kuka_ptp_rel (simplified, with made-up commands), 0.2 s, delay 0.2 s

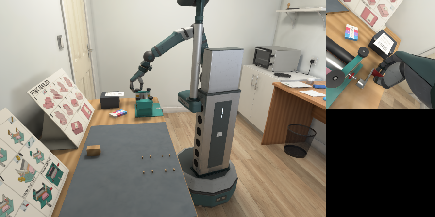R joints -84 12 110 29 9, 96 510 76, -11 -14 -98, 23 96 -16, 13, tips 16 34 123, 23 62 124, 6 62 124. Torso joints 470. Base. Camera -1218 850 527, 85 -34 -39, -36 -93 1

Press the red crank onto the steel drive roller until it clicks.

PTP_REL {A1 -0.35, A2 0.60, A3 -0.82, A4 0.85, A5 0.93}
GRIP(0.0)
